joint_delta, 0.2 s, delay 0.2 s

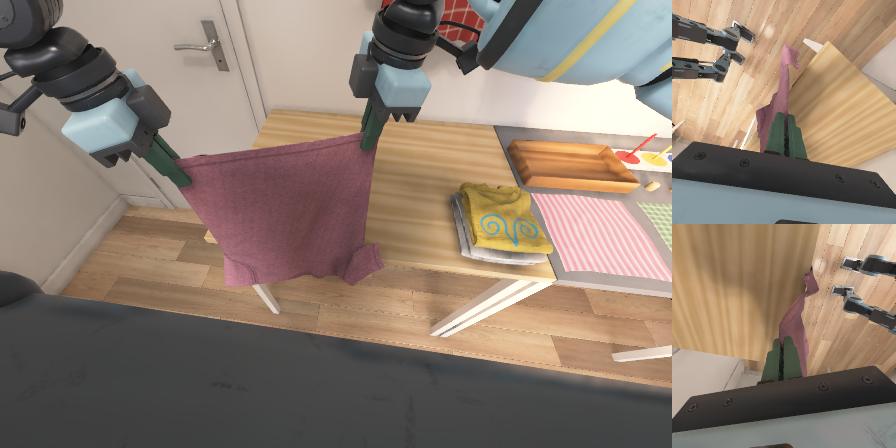R joints 125 15 -82 87 100 -91 -38, 499 7 303, 6 18 -98, -92 -36 -12, 3. L joints 132 67 -88 124 109 -92 -9, 396 272 287, 6 -17 -98, 93 38 -1, 3. Torso joints 435. Base. Head 8 55. Camera 169 10 535, 57 8 -82, 14 -99 0

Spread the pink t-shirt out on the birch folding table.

R498521494475501500469497 L486441498446485511485498 B500500500
